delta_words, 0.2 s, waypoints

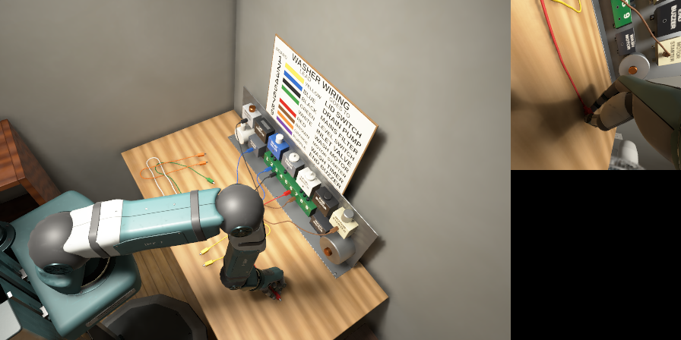R 146 1117 336, 31 88 -36, 76 0 65, 1, tips 16 34 124, 16 56 126, 7 44 66. Base. Camera 1134, 6 80 59, 100 -7 0

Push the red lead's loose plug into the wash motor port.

R down 1 tipnear 5 ccw 6 tipright 5 close 1t501506498i501494498m500500500 B500500500
